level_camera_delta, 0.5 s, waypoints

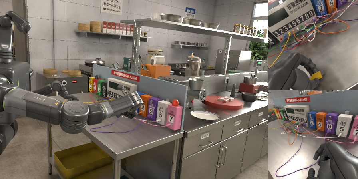R -51 393 1098, -57 74 35, 52 0 85, 14, tips 17 27 106, 17 67 108, 6 43 74, -10 40 66, -22 39 59. L -410 507 1465, 15 98 -15, -81 3 -58, 11, tips 15 -34 124, 24 -59 125, 7 -60 125, -9 -40 58, -21 -40 52. Base. Camera 526, 1 21 98, 100 -6 0

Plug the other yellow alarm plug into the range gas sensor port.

R500500500500500500499t500500500i500500500m500500500r500500499l500500500 L488447546498462500489t502487496i499507498m499506498r499497498l500498498 B500500500
